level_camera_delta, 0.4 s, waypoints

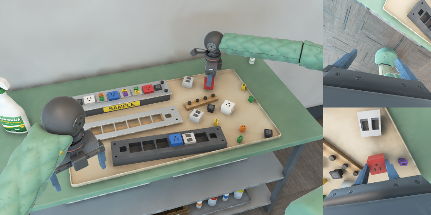R 228 950 1148, 0 100 0, 14 0 99, 44. L -198 691 459, 0 100 0, 83 0 55, 110. Camera 1004, 1 70 71, 100 -1 0

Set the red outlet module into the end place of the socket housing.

R475436469500507500487 L500500499500500500500
